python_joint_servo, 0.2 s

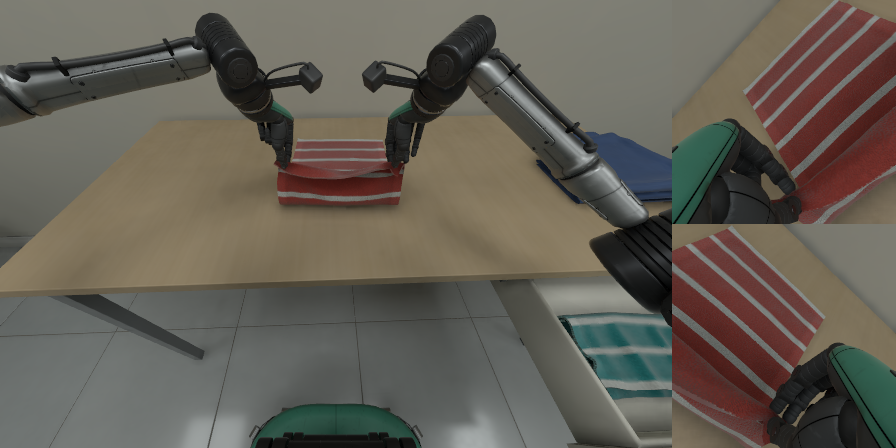R joints 81 34 -51 95 52 -94 39, 609 -127 925, -11 0 -99, 99 11 -11, 2, tips 16 41 122, 21 58 125, 4 57 125, -12 53 122, -27 55 109. L joints 114 39 -94 94 76 -72 49, 612 110 924, -11 2 -99, -98 14 12, 0, tips 15 -38 123, 16 -56 124, 7 -45 62, -10 -43 56, -22 -42 51. Torso joints 161. Base. Head 0 35. Camera 188 0 1198, 66 0 -75, 0 -100 0
right.servo_j([1.420, 0.591, -0.882, 1.666, 0.900, -1.632, 0.682])
right.gripper.move(0.002)
right.move_thumb(0.016, 0.041, 0.122)
right.move_index(0.021, 0.058, 0.125)
right.move_middle(0.004, 0.057, 0.125)
right.move_ring(-0.012, 0.053, 0.122)
right.move_little(-0.027, 0.055, 0.109)
left.servo_j([1.995, 0.687, -1.641, 1.632, 1.323, -1.252, 0.861])
left.gripper.move(0.000)
left.move_thumb(0.015, -0.038, 0.123)
left.move_index(0.016, -0.056, 0.124)
left.move_middle(0.007, -0.045, 0.062)
left.move_ring(-0.010, -0.043, 0.056)
left.move_little(-0.022, -0.042, 0.051)
torso.move(0.161)
base.move(0.000, 0.000, 0.000)
head.move(0.000, 0.612)

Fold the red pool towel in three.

right.servo_j([1.444, 0.539, -0.900, 1.544, 0.886, -1.603, 0.628])
right.gripper.move(0.000)
right.move_thumb(0.016, 0.050, 0.119)
right.move_index(0.020, 0.051, 0.123)
right.move_middle(0.004, 0.055, 0.123)
right.move_ring(-0.012, 0.054, 0.122)
right.move_little(-0.027, 0.056, 0.109)
left.servo_j([1.968, 0.633, -1.634, 1.516, 1.335, -1.228, 0.795])
left.move_thumb(0.016, -0.052, 0.118)
left.move_index(0.019, -0.043, 0.119)
left.move_middle(0.007, -0.045, 0.063)
left.move_ring(-0.011, -0.043, 0.056)
left.move_little(-0.021, -0.042, 0.051)
